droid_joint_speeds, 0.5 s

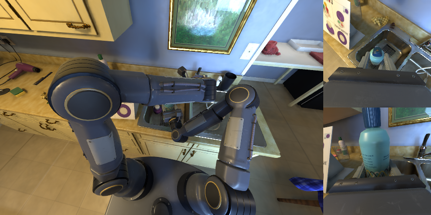R joints -3 63 28 129 -2 -90 136, 483 46 1051, 92 40 0, 40 -92 0, 60. L joints -56 32 -6 96 -58 80 -70, 447 22 1185, 56 47 -68, 64 -77 0, 42. Torso joints 580. Base. Head 10 53. Camera 46 12 1585, 59 10 -80, 17 -99 0

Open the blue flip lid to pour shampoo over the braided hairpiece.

[0.00, 0.00, 0.00, 0.00, 0.00, 0.00, 0.00, 0.55, -0.04, -0.05, 0.02, -0.12, 0.03, 0.14, -0.12, 0.62, 0.000, 0.000, 0.000, 0.000, 0.00, 0.00]
